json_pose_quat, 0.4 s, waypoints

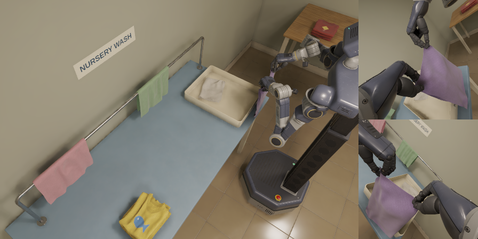R 364 -89 1145, 23 10 -97, 90 36 25, 0, tips 15 43 125, 24 48 125, 7 53 127, -10 43 56, -22 41 51. L 360 64 1114, 32 -20 -92, -54 76 -36, 0, tips 16 -37 125, 27 -53 126, 7 -51 126, -10 -43 56, -22 -42 51. Base. Camera 174 1280 2218, 33 -52 -79, -82 -57 3
{"right": {"position": [0.364, -0.089, 1.145], "rotation": [0.068, 0.554, 0.823, 0.105], "gripper": 0.000, "thumb": [0.015, 0.043, 0.125], "index": [0.024, 0.048, 0.125], "middle": [0.007, 0.053, 0.127], "ring": [-0.010, 0.043, 0.056], "little": [-0.022, 0.041, 0.051]}, "left": {"position": [0.360, 0.064, 1.114], "rotation": [0.124, -0.312, 0.930, -0.150], "gripper": 0.000, "thumb": [0.016, -0.037, 0.125], "index": [0.027, -0.053, 0.126], "middle": [0.007, -0.051, 0.126], "ring": [-0.010, -0.043, 0.056], "little": [-0.022, -0.042, 0.051]}, "base": [0.000, 0.000, 0.000]}

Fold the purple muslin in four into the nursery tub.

{"right": {"position": [0.364, -0.090, 1.144], "rotation": [0.069, 0.554, 0.823, 0.101], "thumb": [0.017, 0.059, 0.119], "index": [0.022, 0.042, 0.123], "middle": [0.006, 0.043, 0.122], "ring": [-0.010, 0.044, 0.055], "little": [-0.021, 0.042, 0.050]}, "left": {"position": [0.360, 0.065, 1.113], "rotation": [0.124, -0.308, 0.931, -0.149], "thumb": [0.017, -0.055, 0.119], "index": [0.021, -0.040, 0.122], "middle": [0.006, -0.043, 0.122], "little": [-0.021, -0.042, 0.051]}}
